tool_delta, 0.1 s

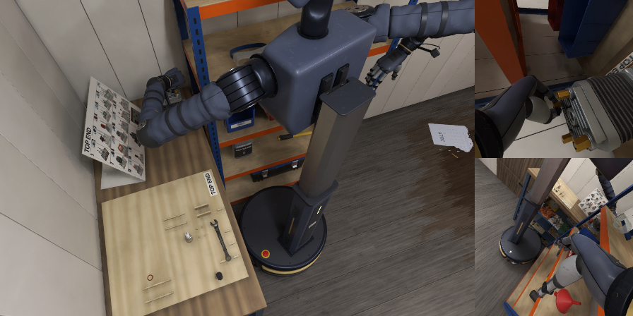R 577 893 955, 0 100 0, -88 0 -47, 96, tips 15 -12 123, 21 106 124, 4 106 125, -13 107 122, -28 104 102. L -330 951 1057, -39 64 66, -86 0 -51, 1, tips 16 -35 124, 16 -58 125, 7 -44 64, -10 -42 57, -22 -42 52. Base. Camera 1135, -3 83 55, 100 4 0

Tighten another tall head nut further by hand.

R500500500t500500500i500500500m500500500 L500500500511500509499t504464482i507535480m500500500r499499499l501500500 B500500500
